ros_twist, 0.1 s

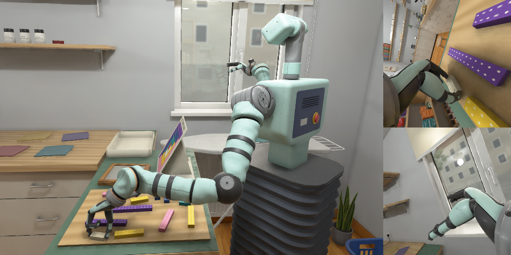R 515 -227 499, 74 64 -19, 66 -65 38, 81, tips 13 -10 103, 18 89 104, 3 90 105. L 185 724 24, -23 27 -94, -76 -65 0, 28, tips 12 -10 105, 13 -63 105, 6 -37 62. Base. Camera -496 944 551, 72 -64 -27, -66 -75 2

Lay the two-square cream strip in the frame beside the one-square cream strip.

right_twist: {linear: {x: 0.000, y: 0.000, z: 0.000}, angular: {x: 0.00, y: 0.00, z: 0.00}}
right_gripper: {position: 0.081}
right_thumb: {thumb_x: 0.000, thumb_y: 0.000, thumb_z: 0.000}
right_index: {index_x: 0.000, index_y: 0.000, index_z: 0.000}
right_middle: {middle_x: 0.000, middle_y: 0.000, middle_z: 0.000}
left_twist: {linear: {x: 0.018, y: -0.012, z: 0.035}, angular: {x: 0.00, y: 0.00, z: -0.04}}
left_gripper: {position: 0.012}
left_thumb: {thumb_x: 0.000, thumb_y: -0.026, thumb_z: -0.005}
left_index: {index_x: 0.001, index_y: 0.025, index_z: -0.005}
left_middle: {middle_x: 0.000, middle_y: 0.000, middle_z: 0.000}
cmd_vel: {linear: {x: 0.000, y: 0.000}, angular: {z: 0.00}}
